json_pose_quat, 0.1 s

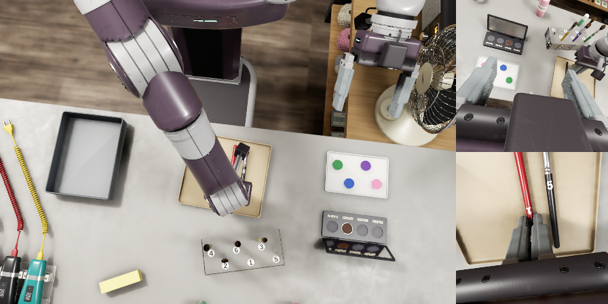R 412 147 19, -17 0 -99, 3 100 -1, 8. L 269 376 275, 79 -4 -61, 3 -99 11, 94. Camera 521 159 913, -21 -3 -98, -12 99 0
{"right": {"position": [0.412, 0.147, 0.019], "rotation": [0.086, -0.017, -0.996, 0.002], "gripper": 0.008}, "left": {"position": [0.269, 0.376, 0.275], "rotation": [0.042, 0.896, 0.035, 0.441], "gripper": 0.094}}

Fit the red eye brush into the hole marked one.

{"right": {"position": [0.413, 0.148, 0.035], "rotation": [0.082, -0.017, -0.996, -0.002], "gripper": 0.000}}
